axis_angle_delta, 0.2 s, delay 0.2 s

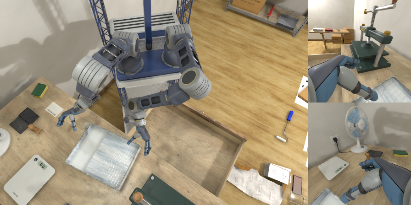R 489 -512 297, 73 -33 -60, -47 -88 -9, 81, tips 13 -10 103, 18 89 104, 3 89 105, -10 89 102. L 671 -162 302, 57 -57 -60, -66 -75 9, 81, tips 13 11 103, 18 -89 104, 3 -89 105, -11 -90 102. Camera 952 -121 1240, -48 8 -87, 18 98 -1

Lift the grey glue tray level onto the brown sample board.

right position: -0.1 -0.1 0.2; thumb: 0.0 0.0 0.0; index: 0.0 0.0 0.0; middle: 0.0 0.0 0.0; ring: 0.0 0.0 0.0
left position: -0.1 0.0 0.2; thumb: 0.1 0.0 0.0; index: 0.0 0.0 0.0; middle: 0.0 0.0 0.0; ring: 0.0 0.0 0.0
